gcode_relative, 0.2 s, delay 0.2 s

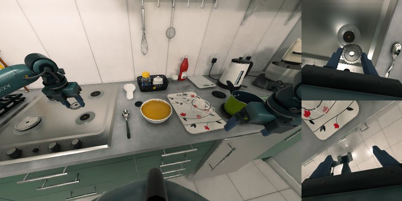R 341 -322 155, 20 -3 -98, -13 -99 0, 110. L 470 379 137, 20 6 -98, 20 -98 -2, 52. Base. Head 2 38. Camera 115 3 452, 79 3 -62, 4 -100 0

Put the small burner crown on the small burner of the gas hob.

T2 G91 G1 X1.6 Y-7.6 Z-20.7 A0.0 B0.0 C0.0 S42.1
